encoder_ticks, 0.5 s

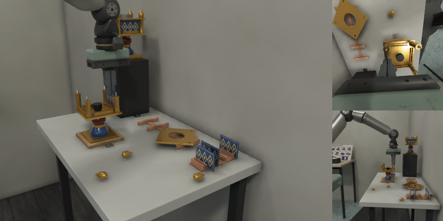R joints -40 33 -32 91 19 62 95, 563 170 141, 0 0 -100, -100 3 0, 2. Torso joints 499. Base. Camera 230 -583 357, 55 77 -32, 82 -57 1
1588,2418,1687,3083,2261,2749,3132,2,499,0,0,2048

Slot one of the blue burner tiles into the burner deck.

1590,2422,1690,3091,2264,2736,3129,0,499,0,0,2048
